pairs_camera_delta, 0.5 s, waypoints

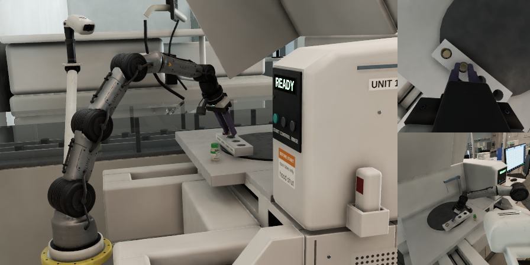R 106 -5 1570, 38 76 53, 72 11 -69, 20. Camera 377, -4 -98 -20

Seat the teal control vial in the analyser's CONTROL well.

rotation rx=-0.1 ry=-0.1 rz=+0.3 grip=+22
